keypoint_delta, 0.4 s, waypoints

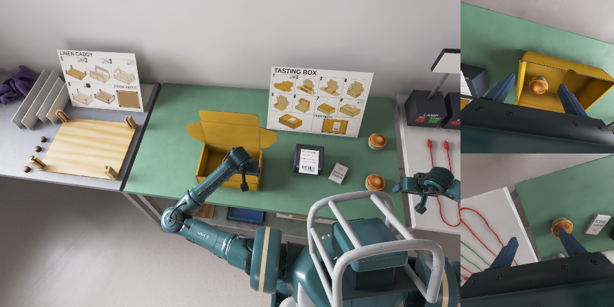R 553 1075 423, 4 98 21, -98 0 18, 81. L -39 1074 527, 4 98 21, -98 1 17, 87. Base. Camera 1220, -8 86 50, 100 9 0

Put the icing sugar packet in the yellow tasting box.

R500500500504500499495500501 L500500500 B500467500
